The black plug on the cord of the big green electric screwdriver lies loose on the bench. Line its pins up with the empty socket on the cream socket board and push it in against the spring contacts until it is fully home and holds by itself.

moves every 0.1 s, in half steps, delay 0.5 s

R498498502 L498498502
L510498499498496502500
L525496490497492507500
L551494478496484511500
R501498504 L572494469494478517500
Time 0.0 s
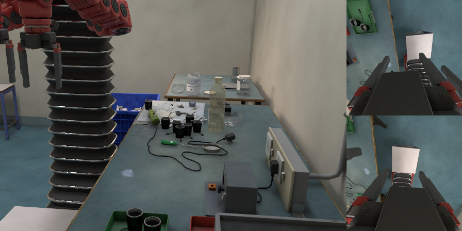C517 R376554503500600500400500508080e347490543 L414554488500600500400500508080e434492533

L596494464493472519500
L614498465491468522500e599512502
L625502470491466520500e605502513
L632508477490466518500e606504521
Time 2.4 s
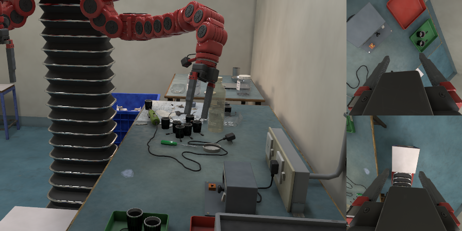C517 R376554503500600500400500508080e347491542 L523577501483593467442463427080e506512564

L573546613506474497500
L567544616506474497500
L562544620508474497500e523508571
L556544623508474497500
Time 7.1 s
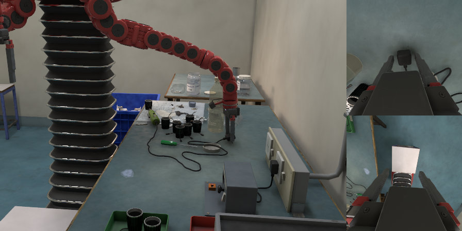C517 R376554503500600500400500508080e347491542 L570641627507600499517497401056e523546633

Le490522497
L500496500e479538497
Le475550494
Le476550487
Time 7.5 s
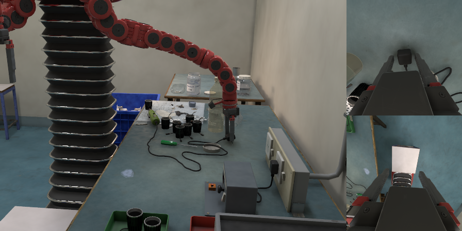C517 R376554503500600500400500508080e347491542 L569641627507600499517497401056e523544633

Le479546483
L496500503e485538482
Le491532483
hold
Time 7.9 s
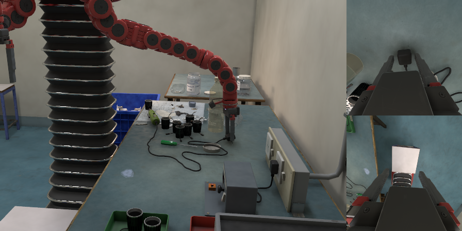C517 R376554503500600500400500508080e347491542 L569641627506600499517498401056e522547633

L498498502502500500500e496516484
Le496512486
hold
hold
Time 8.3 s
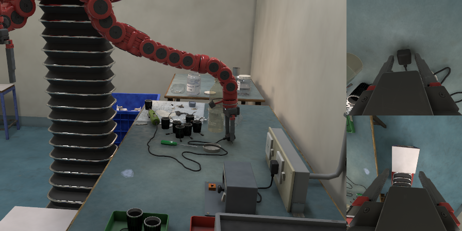C517 R376554503500600500400500508080e347491542 L569641627507600498517497401056e518555631

hold
hold
L499496504500500500460
L498496502500500500460
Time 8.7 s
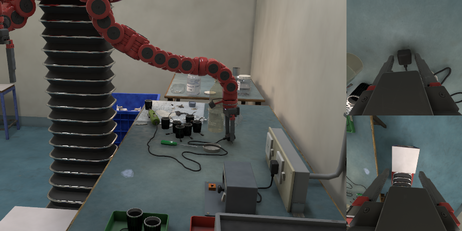C517 R376554503500600500400500508080e347491542 L570641627507600499517498401056e517559629

L498498502500500500460
L498498502500500500460
L498498502500500500490
L498498502500500500490
L500492502500500498490
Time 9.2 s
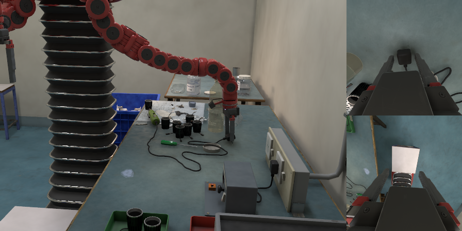C517 R376554503500600500400500508080e347491542 L569641627507600499517498401056e517559628

L500476502
L500456500499502494500
L502438500498504488500
L500428498499504480500
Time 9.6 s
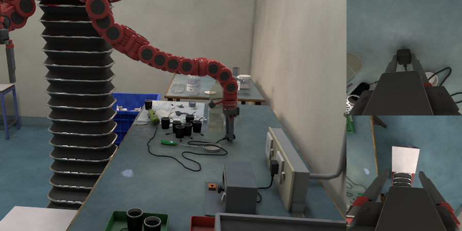C517 R376554503500600500400500508080e347491542 L569641627507600499517498401035e517559628

L501418496498506474500
L503410493499506466500
L505402491498508462500e443516470
L506390485500508456500
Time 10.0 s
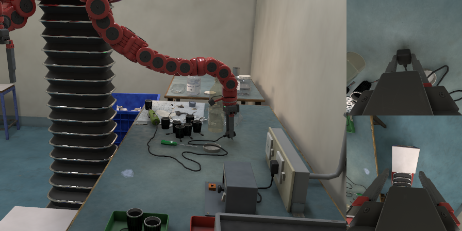C517 R376554503500600500400500508080e347491542 L570635627510599499516497401035e513561627

L507374477499510450500
L509366466502510445500
L513366452502510445500
L518376433502508447500
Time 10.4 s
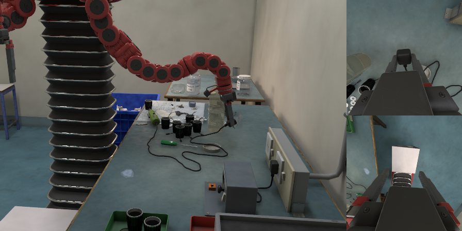C517 R376554503500600500400500508080e347491542 L570621626526596497512494401035e506565625

L522392414503508449500
L525432393503506451500
L527472381503506451500
L527520383504504455500
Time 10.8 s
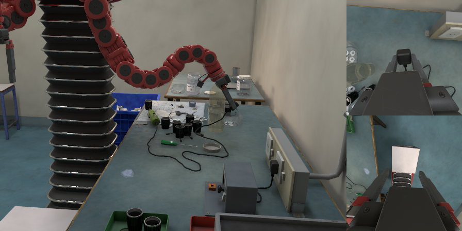C517 R376554503500600500400500508080e347491542 L571597620557582495503492400035e492568617

L521558394504504457500
L517586409504504459500
L513598421502504459500
L507602436501504465500
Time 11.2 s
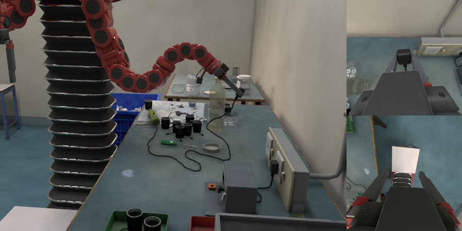C517 R376554503500600500400500508080e347491542 L575584606576565494498494400035e486569609

L503598451502504471500
L500578462501506478500
L500560472500506484500
L499534478e496506486
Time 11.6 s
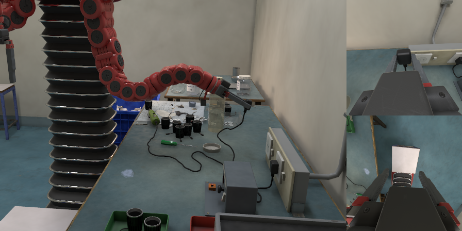C517 R376554503500600500400500508080e347491542 L580596587590542495495498400035e472584598

L498516486499504496500e498500488
Re500494500
hold
hold
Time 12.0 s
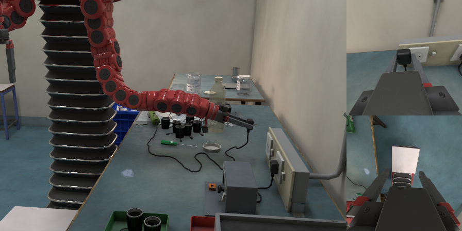C517 R376554503500600500400500508080e347491542 L581612580596528494494500400035e467591595

hold
hold
hold
L497504496
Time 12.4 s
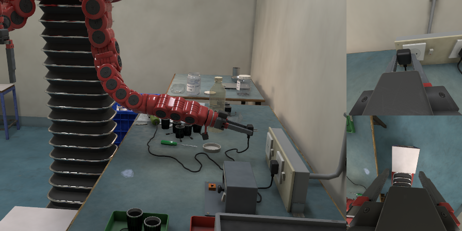C517 R376554503500600500400500508080e347491542 L581614578596527493492501400035e467591593

L498514488
L499530476
L501542467
L509546462
L519546463498500498500
L532530471498500498500
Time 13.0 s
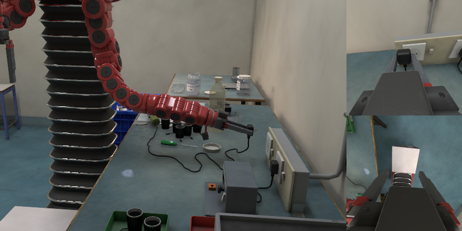C517 R376554503500600500400500508080e347491542 L581614578596527492492500400035e467591593

L536520483
L535506493
L526504498
L520500501
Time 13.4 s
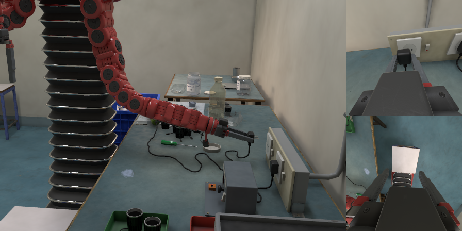C517 R376554503500600500400500508080e347491542 L582622572596526492492501400035e470594595

L516496500
hold
L505496503500500498500
hold
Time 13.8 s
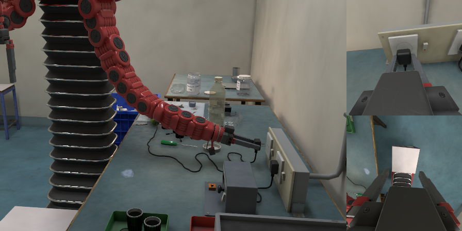C517 R376554503500600500400500508080e347491542 L588626568597525492491501400035e479593595

hold
hold
L506496501
L514494500
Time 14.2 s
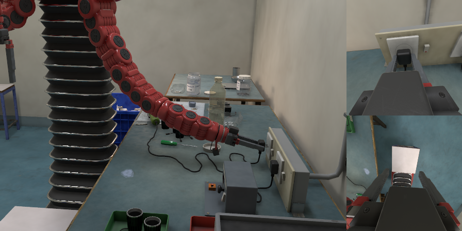C517 R376554503500600500400500508080e347491542 L591626568596526492491500400035e483590593

L522496501
L528496500
L529498502
L528498500
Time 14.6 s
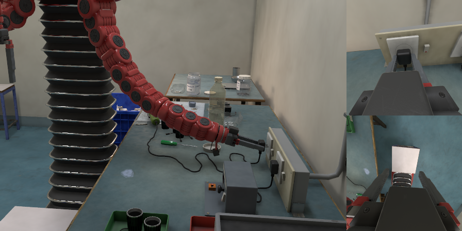C517 R376554503500600500400500508080e347491542 L591626568596525492491500400035e483590593

L526498500
hold
R508498501
R510498501 L508506501
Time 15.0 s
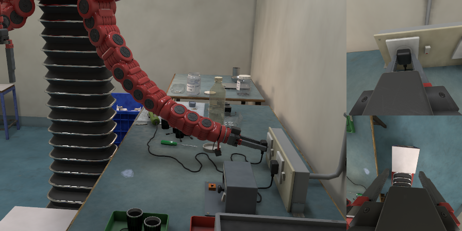C517 R376554503500600500400500508080e347491542 L594626567597525492492501400035e487588591

L506506501
hold
L506506501500500502500
hold
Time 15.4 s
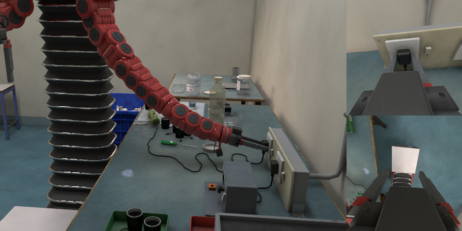C517 R375554503501600500400501508080e347491542 L595626567597525492492501400035e490585589

R504498501 L506504501
R506498501 L504504501
L504502501
L502500502
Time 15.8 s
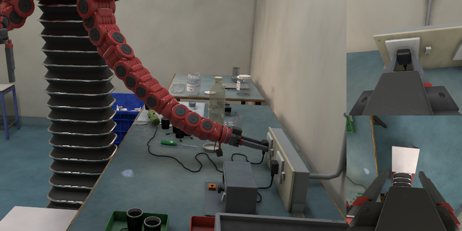C517 R376554503500600500400500508080e348490542 L595626567597524492492500400035e489586590

L500500502
R500498502 L498498502
hold
L496496503
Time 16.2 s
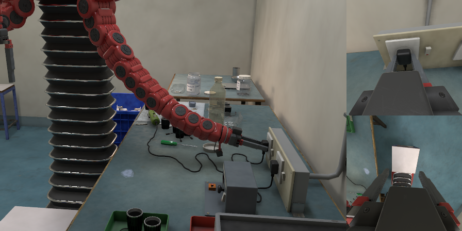C517 R376554503500600500400500508080e347491542 L595626567597524492492500400035e488586590

L492496503
hold
L490496501
hold
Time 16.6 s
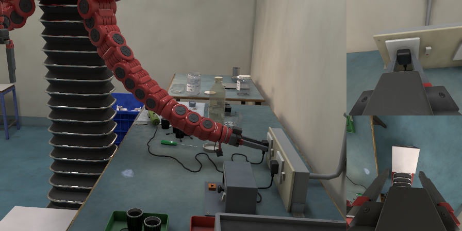C517 R376554503500600500400500508080e347491542 L595626567597525492492501400035e488587591

hold
hold
L490496501500500500519
hold
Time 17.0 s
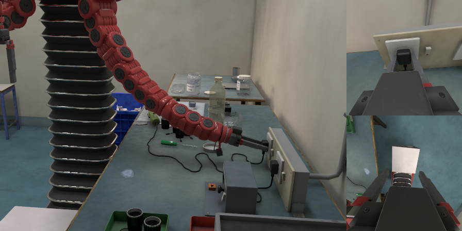C517 R377554503500600500400500508080e347491542 L595626567596525492492501400035e487588591

hold
hold
L495498505
L485494506
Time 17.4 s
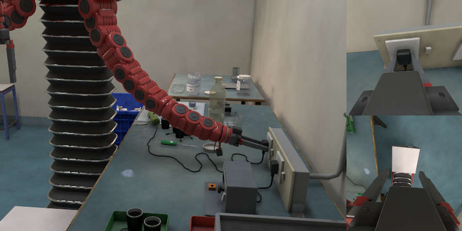C517 R377554503500600500400500508080e347491542 L595626567596525492492501400035e487588591

R498498502 L467490507
L446482506
L430472506
L416462508
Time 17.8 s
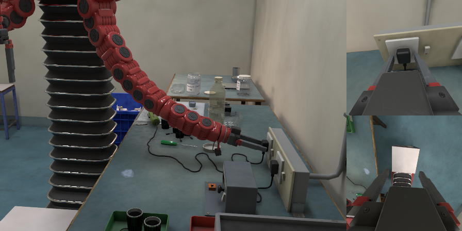C517 R376554503500600500400500508080e347491542 L593626567596525492492501400054e486588592

R499498504 L417452510
L425444511
L441444511e439506509
L457454508
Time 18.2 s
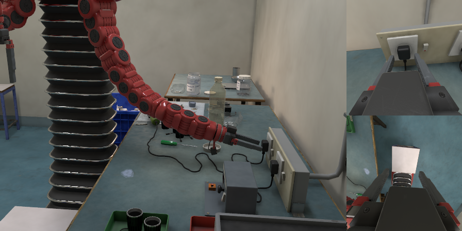C517 R376554503500600500400500508080e347491542 L588625568596526492492501400054e481591594

L474462504
R498498502
L494488503
hold
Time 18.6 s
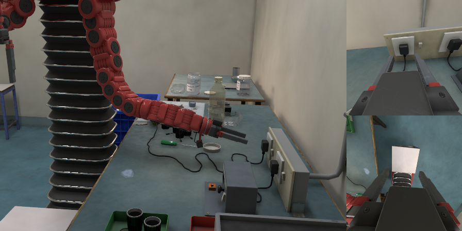C517 R376554503500600500400500508080e347491542 L574618569596527492491500400054e465596596

R498498502
hold
hold
hold
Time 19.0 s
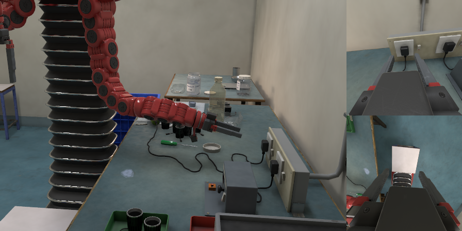C517 R376554503500600500400500508080e347491542 L569613569596526492492501400054e459596597

hold
hold
hold
hold
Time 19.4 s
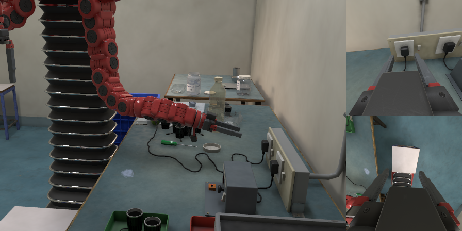C517 R376554503500600500400500508080e347491542 L569613569596525492492501400054e459596597

hold
hold
hold
hold
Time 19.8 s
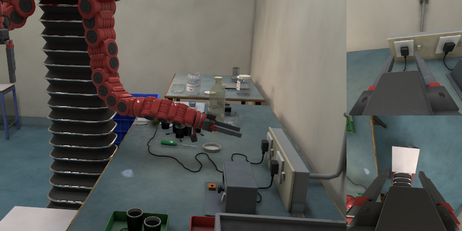C517 R376554503500600500400500508080e347491542 L569613569596525492492501400054e459596597

hold
hold
hold
hold
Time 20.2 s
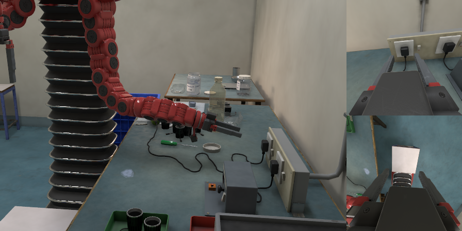C517 R376554503500600500400500508080e347491542 L569613569596525492492501400054e459596597

done
